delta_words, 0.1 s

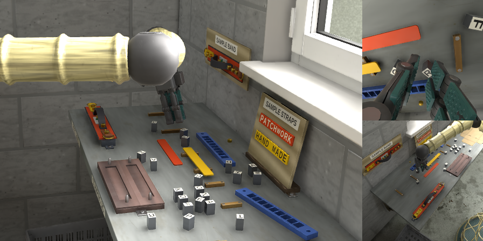R 2 537 1634, 25 96 -7, 24 1 97, 22. Camera 612, 1 32 95, 100 -4 0

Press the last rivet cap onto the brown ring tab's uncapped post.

R right 53 near 1 ccw 9 tipright 1
